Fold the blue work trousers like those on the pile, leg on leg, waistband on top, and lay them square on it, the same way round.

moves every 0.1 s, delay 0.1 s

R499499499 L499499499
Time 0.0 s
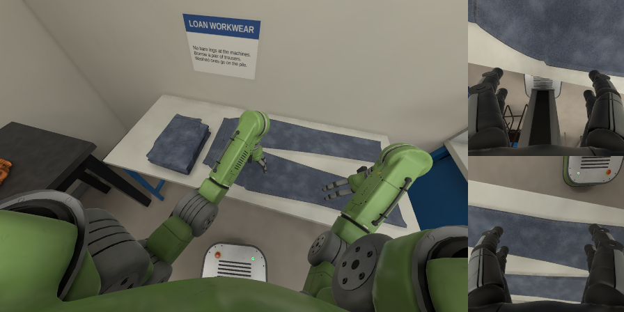C555 R611650310500600500400500508126t518426647i518574647m482574647r482426647e563615256 L517651342500600500600500492126t518574647i518426647m482426647r482574647e476615283

B502498499
B508493497
B516486494
B524479491
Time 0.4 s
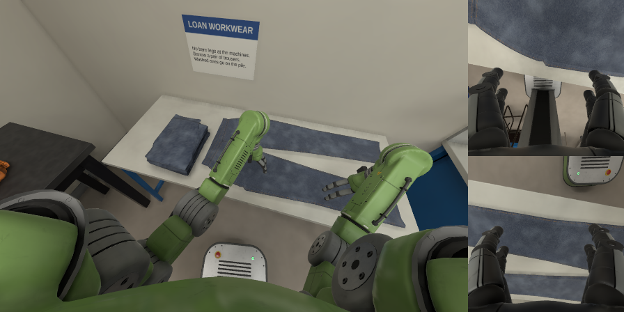C555 R612650310500600500400500508126t518426647i518574647m482574647r482426647e564615257 L518650343500600500600500492126t518574647i518426647m482426647r482574647e476615284

B532472488
B539466485
B544462483
B548458481
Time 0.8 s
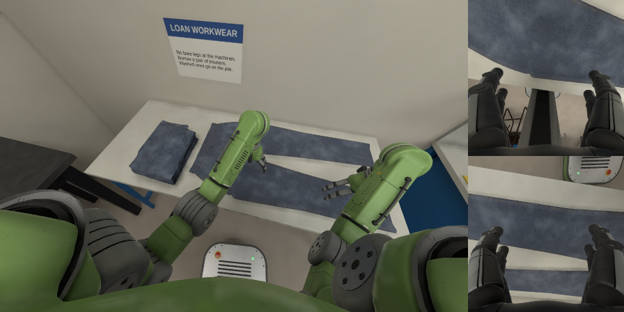C555 R612650310500600500400500508126t518426647i518574647m482574647r482426647e562615255 L518650342500600500600500492126t518574647i518426647m482426647r482574647e474615282

B551455480
B552453480
B552453480
B552454480
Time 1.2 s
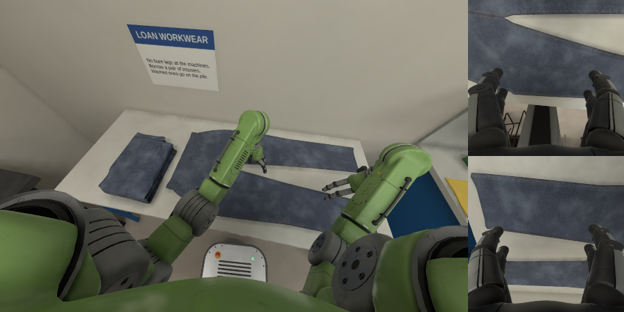C556 R612650310500600500400500508126t518426647i518574647m482574647r482426647e561615254 L517651342500600500600500492126t518574647i518426647m482426647r482574647e473615281

B550456480
B547459481
B542463484
B537468486
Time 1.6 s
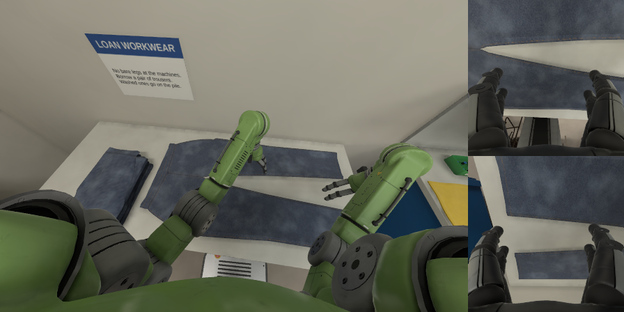C556 R611651309500600500400500508126t518426647i518574647m482574647r482426647e560615254 L517651342500600500600500492126t518574647i518426647m482426647r482574647e472615280

B530474488
B522481491
B514488495
hold
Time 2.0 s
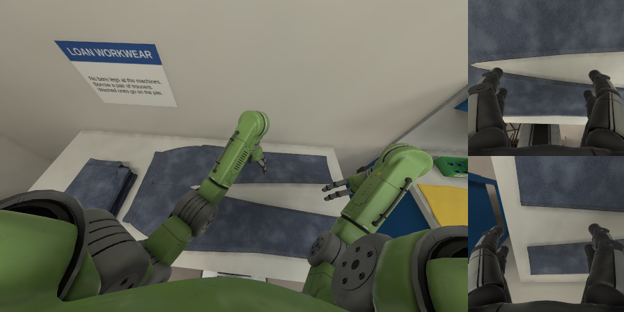C556 R611651309500600500400500508126t518426647i518574647m482574647r482426647e561615254 L516651341499600500600501492126t518574647i518426647m482426647r482574647e473615281

hold
hold
R499501499 L499501499 B500500500
R501508501e502508502 L501508501e502508502
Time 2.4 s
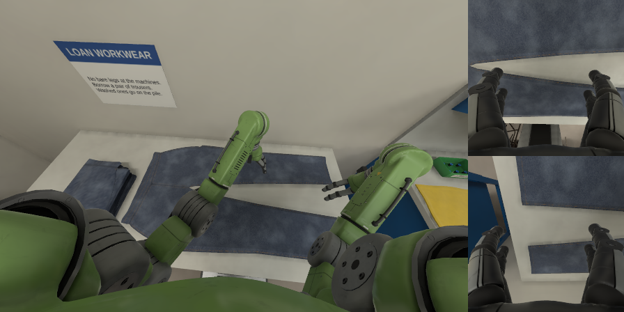C555 R611650310500600500400500508126t518426647i518574647m482574647r482426647e563615256 L517650342500600500600500492126t518574647i518426647m482426647r482574647e476615284

R502517501e501516501 L502516501e501515501
R500524500e500523500 L500524500e500523500
R499526499e500526500 L499526499e500526500
R498524498e500525500 L498524498e500525500
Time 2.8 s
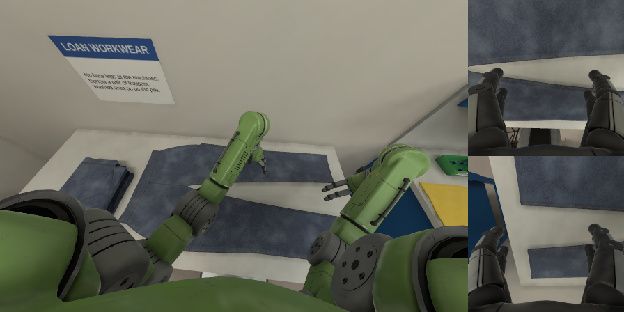C556 R611652310500600500400500508126t518426647i518574647m482574647r482426647e563617256 L517652342500600499600500492126t518574647i518426647m482426647r482574647e475616283

R498521498e500523500 L498521498e500522500
R498519498e500521501 L498520499e500521501
R499521499e500521501 L499521500e501522501
R500520500e501521501 L500520500e501521501
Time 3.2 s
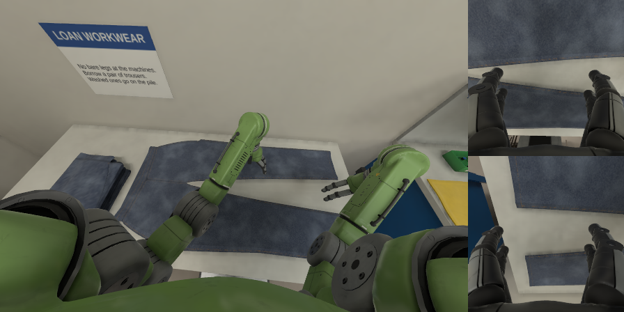C555 R612652310500600500400500508126t518426647i518574647m482574647r482426647e563616256 L517652342500600500600500492126t518574647i518426647m482426647r482574647e476615283

R499515500e501517501 L500515499e501517501
R499507499e501509501 L499507499e501509501
Re501503501 Le501503501
hold
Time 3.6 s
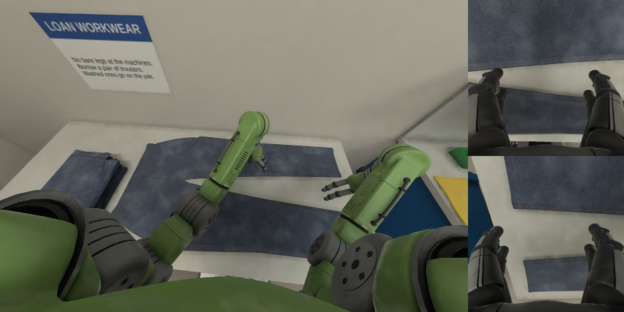C556 R611651310500600500400500508126t518426647i518574647m482574647r482426647e563616256 L517651342500600500600500491126t518574647i518426647m482426647r482574647e476616283

R499499499
hold
Lt500499500i500501500m500501500r500499500
R500500504500498500500t500504501i500494502m500494502r500506502 L493499502500497500500t500496501i500507502m500507502r500493502
R501499510500496500500t500502500i500499500m500499500r500501500 L484499506500494500500t500498500i500502500m500502500r500498500
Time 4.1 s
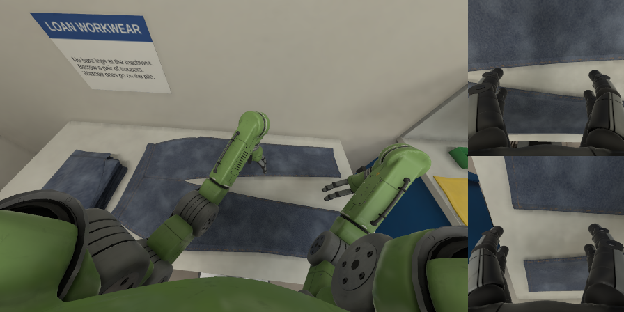C555 R611651310500600500400500508126t518426647i518574647m482574647r482426647e563616256 L517651342500600500600500492126t518574647i518426647m482426647r482574647e476616284

R503499518500493500500t500503501i500495502m500495502r500505502 L475500511500490500500t500496501i500505502m500505502r500495502
R505499524500491500500t500511503i500483504m500483504r500517504 L468500515500486500500t500488503i500517504m500517504r500483504
R505499526501490500500t500503499i500498499m500498499r500502499 L464500517500484500500t500497499i500502499m500502499r500498499
R505499526501490499500t500501499i500501498m500501498r500499498 L463500517500484500500t500497501i500505501m500505501r500495501
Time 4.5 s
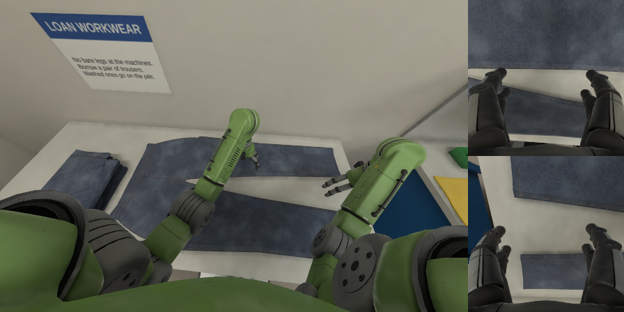C555 R613651317499600499400499499120t518431648i518567649m482567649r482433649e567616262 L508651347500600500600500505118t518568648i518434649m482434649r482567649e472616285

R505499525501490499500t500498498i500505497m500505497r500495497 L464499516500485500500t500505498i500491497m500491497r500509497
R505499525501490500500t500502499i500500498m500500498r500500498 L465499516501485501500t500499499i500499498m500499498r500501498
R505499524501491500500t500504499i500497499m500497499r500503499 L466499516501485501500t500497499i500499498m500499498r500501498
R505500523501490499500t500506499i500497499m500497499r500503499 L466500516500484500500t500494499
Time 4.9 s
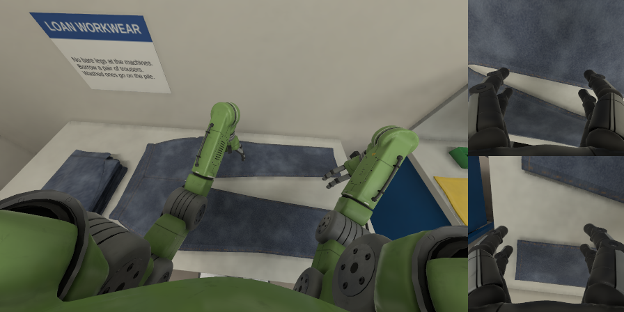C556 R616652328499600499401499485116t518434647i518566647m482566647r482434647e572615270 L494651354500600500596500527117t518567647i518434648m482434648r482566648e467616287

R505500523501490499500i500496500m500496500r500504500 L466500516500484500500t500495499i500503499m500503499r500497499
R505500523501490499500t500504501i500493501m500493501r500507501 L466499515500484501500i500504500m500504500r500496500
R504499522501490500500t500498500i500498500m500498500r500502500 L466499515501485501500t500498500i500504500m500504500r500496500
R504500521501490500500t500502500i500495500m500495500r500505500 L466499515501485500500i500505500m500505500r500495500
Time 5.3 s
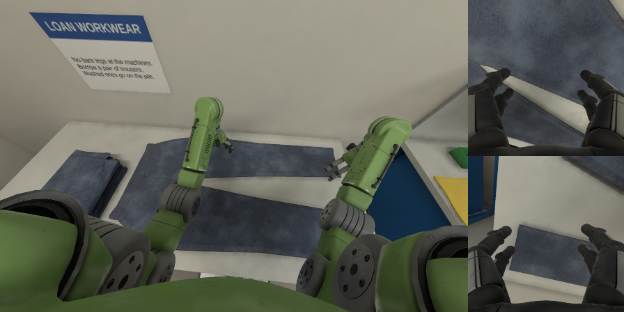C556 R618652338500600499404500471105t518440646i518561647m482561647r482439647e576614278 L480651360500600499587500549106t518560646i518438647m482438647r482562647e463616291

R504500520501490499500 L467500515501485500500t500498501
R504500520501490499500t500504500i500496500m500496500r500504500 L468499514500484500500t500496500i500504500m500504500r500496500
R504499520501491500500t500503500i500495500m500495500r500505500 L468499514500484501500t500497500i500505500m500505500r500495500
R504500519501491500500t500505500 L468499514500484501500t500496500i500505500m500505500r500495500
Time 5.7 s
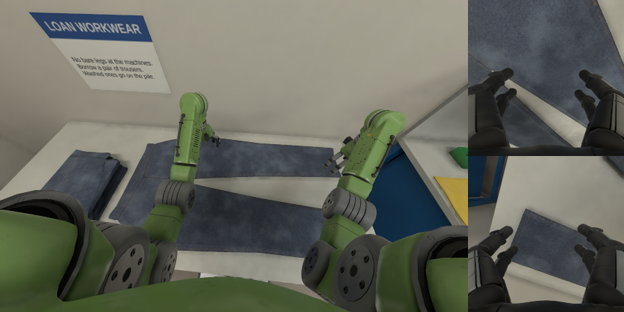C556 R620652347500600499410500457098t518442646i518556647m482556647r482444647e579612285 L467652367500600500575500567099t518558647i518443647m482443647r482558647e458616296

R505500518501490499500t500503500i500496500m500495500r500505500 L469500514501485500500t500498500i500505500m500505500r500495500
R504500517501490499500t500503500i500495500m500495500r500505500 L470500514501485500500t500496500i500505500m500505500r500495500
R504500517501490500500t500503500m500495500r500505500 L470500513501484500500t500498500i500505500m500505500r500495500
R503502517500490500500t500504500i500495500m500495500r500505500 L470501513500484500500t500495500i500505500m500505500r500495500
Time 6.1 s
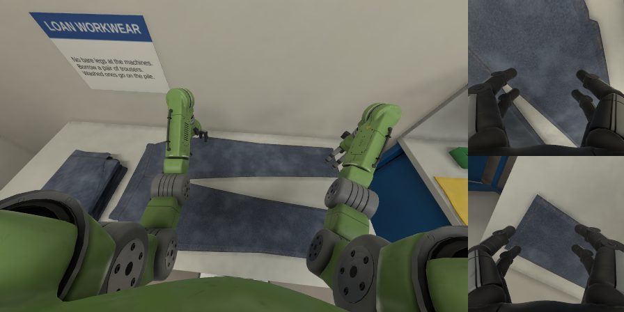C556 R622653355500600500416500445089t518446646i518551647m482551647r482449647e582609291 L454652373500600500558500582090t518554647i518448647m482448647r482552647e454616301

R504503517500490500500t500504500i500496500 L470502513500485501500t500497500i500505500m500505500r500495500
R504503516501490499500t500504500i500495500m500496500r500504500 L471504513501485501500t500497500i500505500m500505500r500495500
R504504515501490499500t500504500r500503500 L471505513501484500500t500497500
R503505515501490499500t500504500i500496500m500496500r500504500 L471505512501484500500t500496500i500504500m500504500r500495500
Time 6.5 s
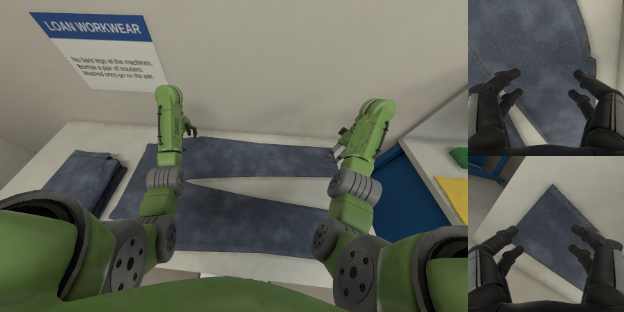C556 R624654362500600499425499434079t518451646i518546647m482546647r482454647e585606297 L442653379500600499538501592080t518550647i518454647m482454647r482546647e449616307

R503505515501491500500t500504500i500497500 L472506512501485500500t500496500i500503500m500503500r500497500
R503506514501491500500t500504500i500496500m500495500r500505500 L472507512501485500500t500496500i500505500m500505500r500496500
R504506514501490500500t500504500 L472507512500485501500t500496500r500497500
R503507514501490500500t500505500i500495500m500495500r500505500 L473508512500484501500t500495500i500505500m500505500r500495500
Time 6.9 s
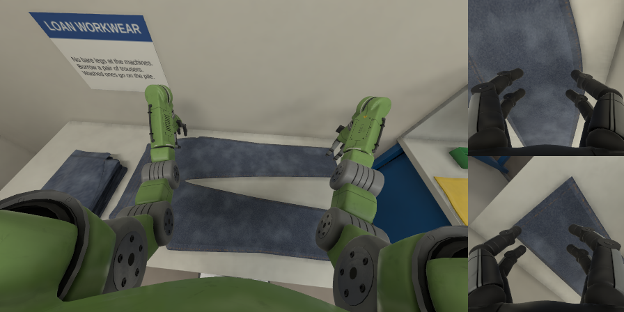C556 R626657369500600499435499424070t518456646i518542647m482542647r482458647e587603302 L430656385500600500516500599071t518545647i518458647m482458647r482542647e443616312

R503507513501490500500t500505500m500497500r500503500 L474509512501484500500t500495500i500503500m500503500
R503507512501490499500i500494499m500494499r500506499 L474509511501484500500t500495500i500504500m500504500r500496500
R503507512501490499500t500512499i500482497m500482497r500518497 L474509511501485500500t500495500r500497500
R503508511501491500500t500503500i500497500m500497500r500503500e505476513 L475509511501485501500t500494499i500509499m500509499r500491499
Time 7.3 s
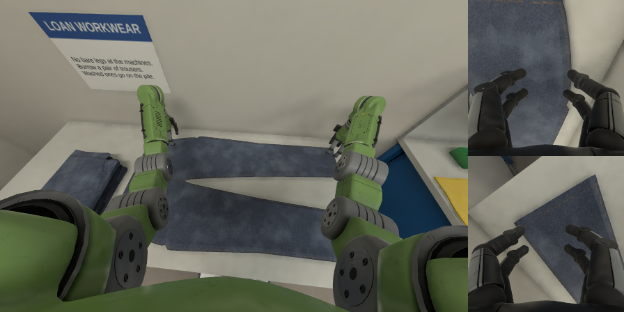C556 R627661375500600499447499415060t518461646i518537647m482537647r482463647e589599307 L419660390500600499493501600061t518539647i518462647m482462647r482538647e437613317

R503507508501492500500t500505500i500493500m500494500r500506500e505479512 L479508509501487501500t500486498i500521496m500521496r500479496
R502504505501494500500t500498500i500507501m500507501r500493501 L485506505501490500500t500498500i500503500m500503500r500497500
R500502502t500499501 L492503502501495500500i500495501m500495501r500505501
R500498500501499499500 Lt500506501i500489502m500489502r500511502
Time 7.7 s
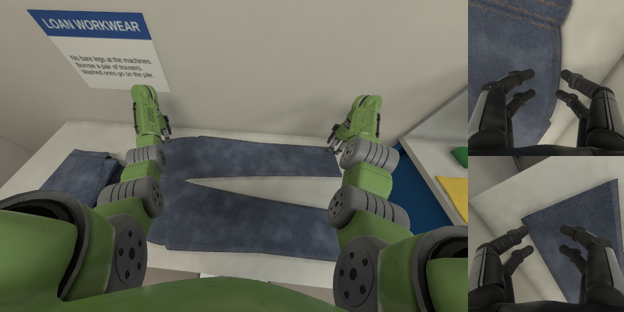C556 R628662379499600499457499410046t518467646i518529646m482530646r482470646e591590312 L410662394500600499475501597036t518529646i518476645m482477645r482524645e433608321

Rt500499500
R500498498
hold
hold
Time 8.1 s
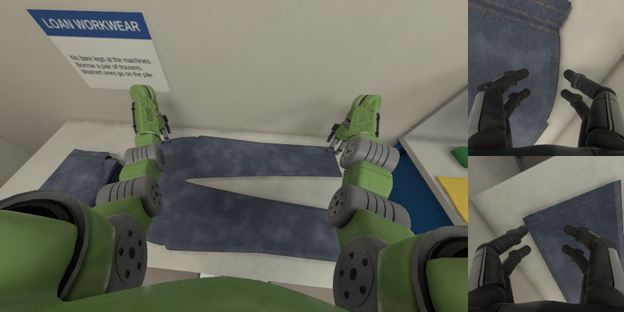C556 R629662380500600500458500409053t518465646i518534646m482534646r482466646e591590312 L410662395500600500474500596052t518534646i518466647m482466647r482534647e432608321

hold
hold
R499499497
R499498496 L500498497
R499498496
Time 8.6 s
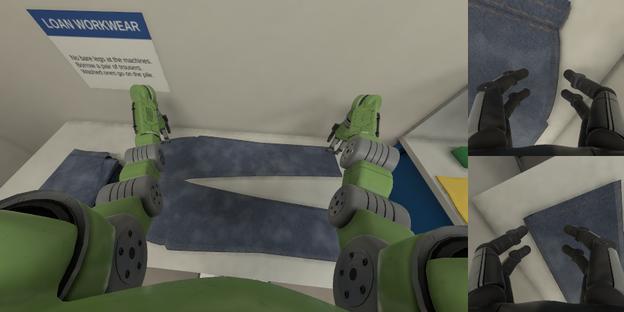C556 R629662379500600500458500409053t518465646i518534646m482534646r482466646e591590312 L410662395500600500474500597053t518534646i518466647m482466647r482534647e432608321

hold
hold
hold
R499501498 L500501499
R499506498e501505502 L500506499e500505502
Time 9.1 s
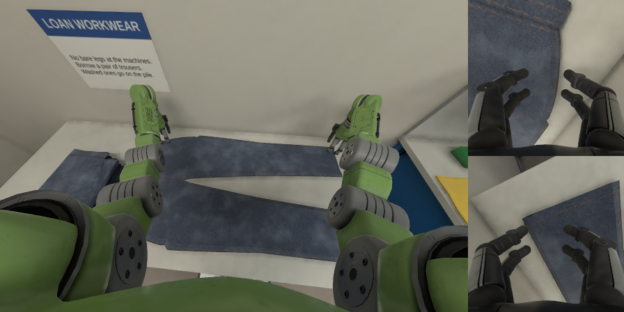C556 R629662379500600500458500409053t518465646i518534646m482534646r482466646e591591311 L410662395500600500474500597053t518534646i518466647m482466647r482534647e432608321

R499514498e501513502 L500514498e500514502
R499520498e501519502 L500520498e500520501
R499519498e500520502 L500519499e500519502
R499514498e500515502 L500514499e500514502
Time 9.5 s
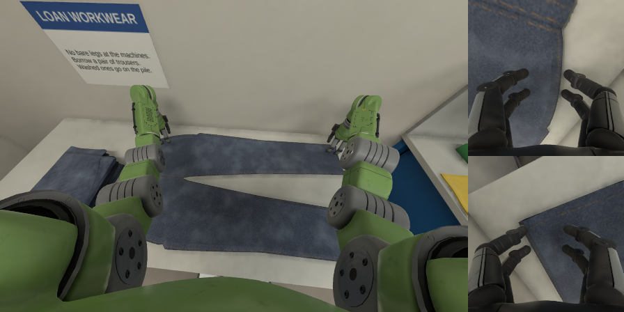C556 R629662379500600500458500409053t518465646i518534646m482534646r482466646e591589312 L410662394500600500474500597053t518534646i518466647m482466647r482534647e432607321

Re501507502 L500506499
hold
hold
hold
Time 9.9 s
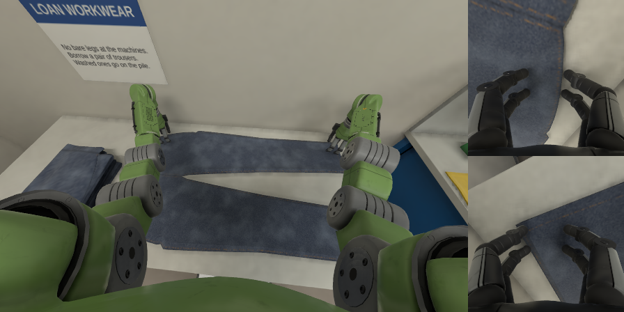C556 R629661379500600500458500409053t518465646i518534646m482534646r482466646e591590311 L410662395500600500474500597053t518534646i518466647m482466647r482534647e432608321

hold
R501501500500495500500e502498505 L499500500e500497502
R502502502500490500500e504496507 L498501502e499492503
R503501503500488500500 L498501503e499491504
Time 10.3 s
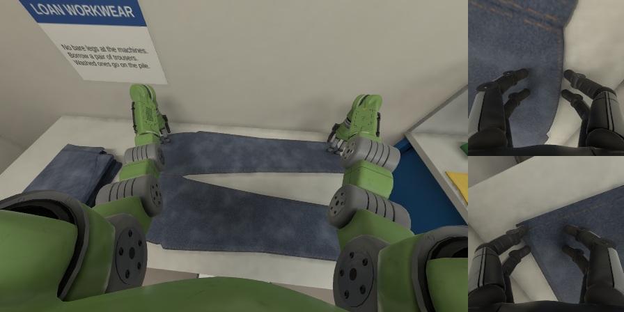C556 R629662379500600500462500407053t518465646i518535646m482534646r482466646e591590312 L409662395500600500474500597053t518534646i518466647m482466647r482534647e432607321

R503501503500489500500 L498501502
R501501501500493500500 L499501500
hold
hold
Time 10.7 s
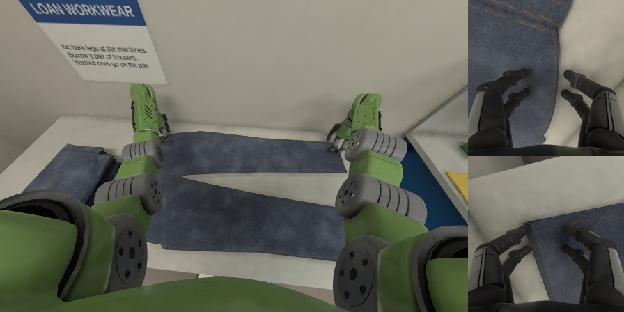C556 R630663381500600499474499403053t518465646i518535646m482534646r482466646e593585315 L409662396500600500474500597053t518534646i518466647m482466647r482534647e432605322

hold
R499499497
R499500497 L500501499
R499502497 L500503499
R499503497 L500504498
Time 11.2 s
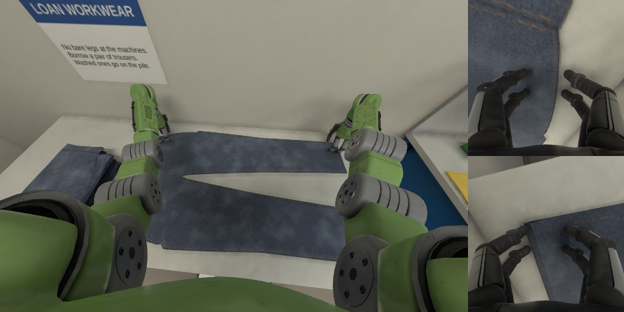C556 R630663381500600500474500403053t518465646i518535646m482534646r482466646e593585315 L409663396500600500474500596053t518534646i518466647m482466647r482534647e432605323

R499503497 L500504498
R499504498i500500501m500500501 L500505498
Ri500500501
R499503498500499500500
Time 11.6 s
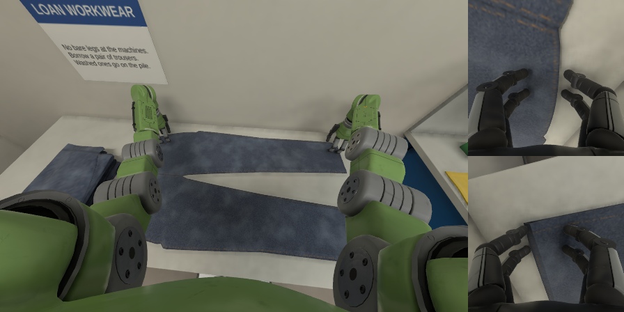C555 R630663382500600500474500403053t518465646i518534646m482534646r482466646e593584316 L409663397500600500474500596053t518534646i518466646m482466646r482534647e432604324

hold
R499504498i500500501
hold
Rm500501501
hold
Ri500501501
Li500500501m500500501
Rm500502501
hold
Rt500502500i500498500m500498500r500502500 Lt500497500i500502500m500503500r500497500
R499504497t500505499i500492498m500492498r500507499 L500504497t500496499i500506499m500506499r500494499
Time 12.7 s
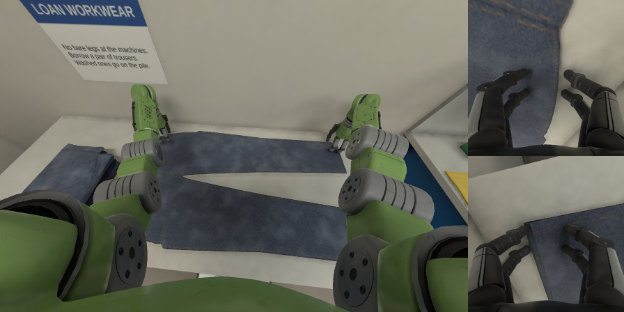C555 R630663382500600499475499403053t518465646i518534647m482534647r482466646e593584316 L409663397500600499474501596053t518534647i518466647m482466647r482534647e432604324

R499504496t500516497i500477494m500477494r500522495 L501504496t500489498i500516497m500516497r500484497
R499504496t500525493i500464487m500464487r500535488 L501504496t500497500i500504500m500504500r500497500
R499503496t500525491i500464485m500464485r500535486 L500503497t500496500i500507500m500507500r500494500
R498501496t500519493i500476490m500476490r500524490 L500503497t500488498i500517496m500517496r500484496
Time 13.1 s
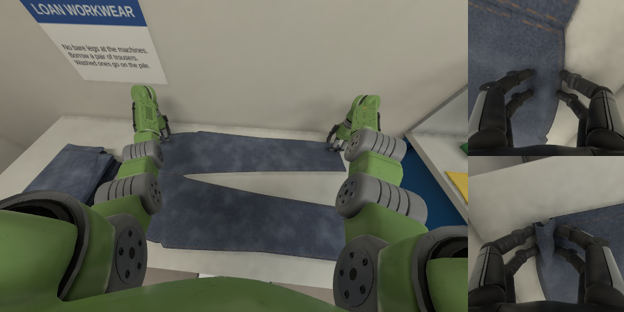C556 R630664381500600499475499403019t518480643i518515642m482515642r482484642e593586315 L409664396500600499474501596037t518526645i518473645m482473645r482524645e432605323

R498501495t500510498i500488497m500485496r500514496 L500503495t500477492i500531488m500531488r500469487
R498502495t500506500i500495500m500492499r500508499 L500503495t500475490i500535484m500535484r500467484
R498504494t500492504i500510506m500509505r500492505 L500502496t500481492i500526488m500527488r500475488
R498504494t500497502i500503504m500503503r500500502 L500501497t500489497i500515495m500519493r500484494
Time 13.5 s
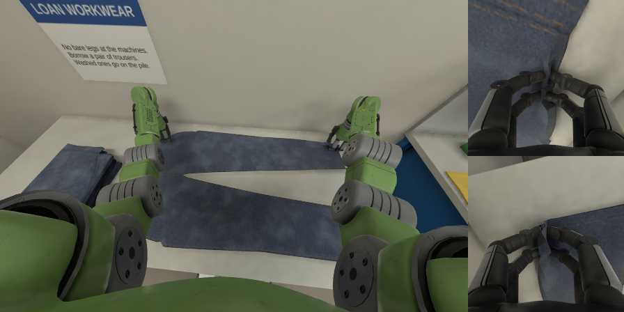C556 R630664380500600500475500403002t518488643i518506640m482507641r482490642e592589313 L410664395500600499474501596000t518510641i518493639m482490640r482506639e432607321

R499503494t500503500i500497501m500496501r500507499 L500503496t500489496i500516494m500520492r500482493
R498504494t500511496i500487495m500486495r500518493 L501505496t500486494i500519491m500523489r500479490
R498504494t500518492i500479489m500479489r500525487 L501506495t500485493i500520490m500524488r500477489
R498504494t500520491i500476486m500475486r500529484 L501506495t500483492i500522488m500525486r500475487
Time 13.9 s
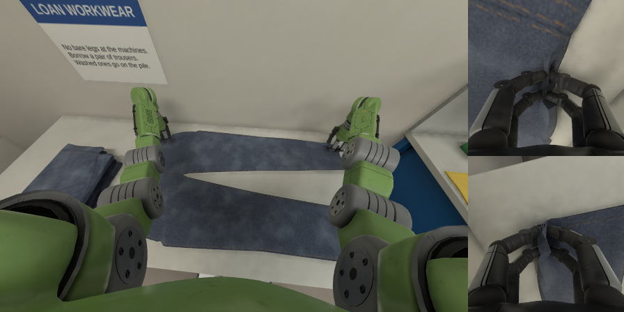C556 R630664379500600500475500403003t518486644i518506642m482507643r482489644e592591312 L410664394500600500474500597000t519509643i518494641m482491642r482507641e432609321

R498504494t500520491i500476486m500474486 L501506494i500523488m500526486
R498504494t500520490i500475485m500474485r500529483 L500506494t500482491i500523487m500526485r500474486
R498504494t500520490m500474485r500530483 L500506494m500527485
R498505494m500474484 L501506494t500481490i500524486
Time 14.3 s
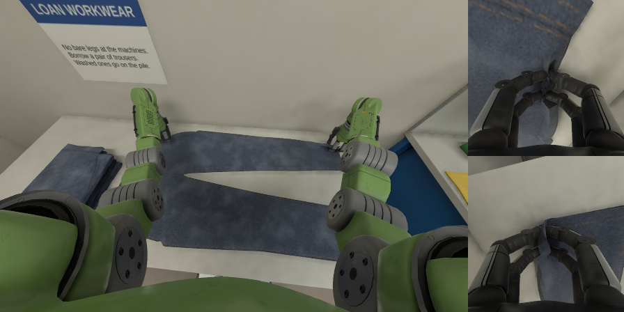C556 R629664378500600500475500403001t518488644i518505642m482506643r482490644e591593311 L410664394500600501474499597000t519509643i518494642m482491643r482507642e433610320

R498505494 L501506494r500473485
Ri500474484
R498505496m500473484 Lm500527484
L500505496
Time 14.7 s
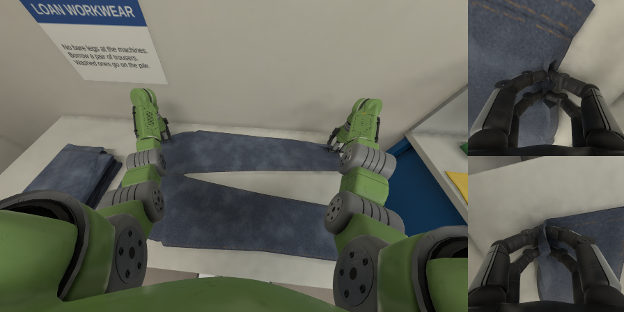C556 R629664377500600500475500403001t518488644i518505642m482506643r482490644e591594310 L410664393500600501474499596000t519509644i518494642m482492643r482507642e433611319

hold
L500505497
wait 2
R498501497 L500502497
R498498496499499500500 L500498496499502500500
R498492495500498500500e499505496 L500492495500503500500
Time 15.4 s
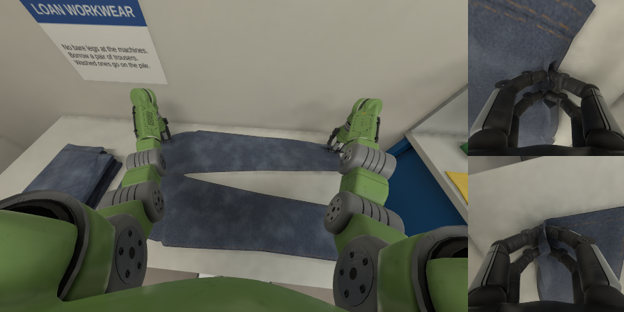C556 R629663376500600500475500403000t518488644i518505642m482506643r482490644e591594309 L410664392500600500474500597000t519509644i518494642m482492643r482507643e433611319

R499487494500497500500t500520489e499506498 L500486494500504500500t500481490m500528484r500473484
R499483493r500531482e499500497 L500483493500504500500e500496500
R499483492500498501500i500474484e500495498 L499482493500504500500e500498501
R498484492500497501500 L499484493499504500500t500480489i500525485m500529483r500472483
